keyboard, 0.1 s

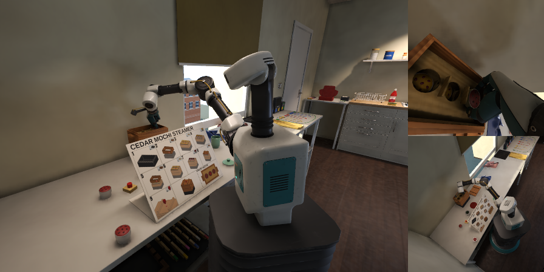R -296 349 1103, 29 94 18, -53 1 85, 27, tips 16 17 124, 15 74 126, 6 45 63, -10 43 56, -22 41 51. Base. Camera 1399, 0 34 94, 100 -1 0

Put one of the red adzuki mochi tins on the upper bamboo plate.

> z4 thumb 0 -2 0 index 0 3 0
